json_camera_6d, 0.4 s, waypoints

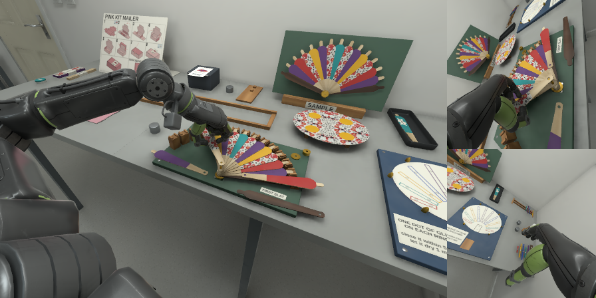R 557 47 84, 0 77 64, 58 -52 63, 96, tips 15 -12 123, 21 106 124, 4 106 125, -13 107 122, -28 104 102. L -29 -13 544, -1 67 75, -97 19 -18, 11, tips 17 -28 106, 18 -63 107, 7 -44 69, -10 -41 62, -21 -40 56. Base. Head 35 40. Camera 1252, 0 -77 -64
{"right": {"position": [0.557, 0.047, 0.084], "rotation": [-0.816, -0.370, 0.443, 0.578, -0.520, 0.629], "gripper": 0.096, "thumb": [0.015, -0.012, 0.123], "index": [0.021, 0.106, 0.124], "middle": [0.004, 0.106, 0.125], "ring": [-0.013, 0.107, 0.122], "little": [-0.028, 0.104, 0.102]}, "left": {"position": [-0.029, -0.013, 0.544], "rotation": [0.259, 0.722, -0.641, -0.966, 0.188, -0.178], "gripper": 0.011, "thumb": [0.017, -0.028, 0.106], "index": [0.018, -0.063, 0.107], "middle": [0.007, -0.044, 0.069], "ring": [-0.010, -0.041, 0.062], "little": [-0.021, -0.040, 0.056]}, "base": [0.000, 0.000, 0.000], "head": [0.616, 0.693]}

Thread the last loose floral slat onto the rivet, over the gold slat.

{"right": {"position": [0.557, 0.047, 0.084], "rotation": [-0.816, -0.370, 0.444, 0.578, -0.521, 0.629], "gripper": 0.096, "thumb": [0.015, -0.012, 0.123], "index": [0.021, 0.106, 0.124], "middle": [0.004, 0.106, 0.125], "ring": [-0.013, 0.107, 0.122], "little": [-0.028, 0.104, 0.102]}, "left": {"position": [-0.030, -0.013, 0.548], "rotation": [0.260, 0.722, -0.640, -0.965, 0.189, -0.179], "gripper": 0.009, "thumb": [0.017, -0.028, 0.106], "index": [0.018, -0.060, 0.107], "middle": [0.007, -0.044, 0.070], "ring": [-0.010, -0.041, 0.062], "little": [-0.021, -0.040, 0.056]}, "base": [0.000, 0.000, 0.000], "head": [0.616, 0.693]}
